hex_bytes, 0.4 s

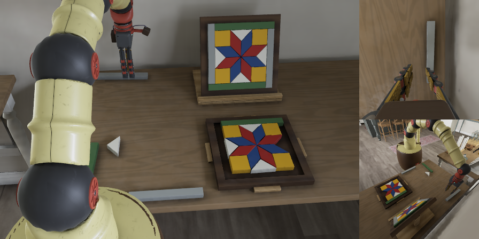R -196 797 1104, 0 100 -1, -3 1 100, 39. Base. Camera 870, 0 70 72, 100 0 0

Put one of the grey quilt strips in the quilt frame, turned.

9B29AF8268047F7822B45800800800
